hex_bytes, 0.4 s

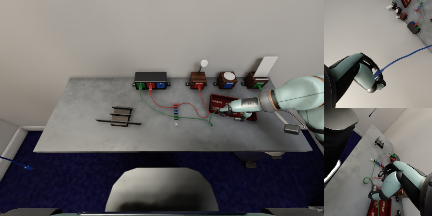R 243 407 198, 0 100 0, -94 0 33, 16, tips 14 19 91, 14 60 92, 5 37 62. L -427 -208 166, -44 62 64, -84 -4 -54, 5, tips 14 -26 90, 15 -50 91, 6 -38 53. Base. Head 0 50. Camera 514, 0 86 51, 100 0 0

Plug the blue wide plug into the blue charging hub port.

800800800800800800CBE800800800800800800800800800800800800800800800FFF800800800800800800800800800800800800800800
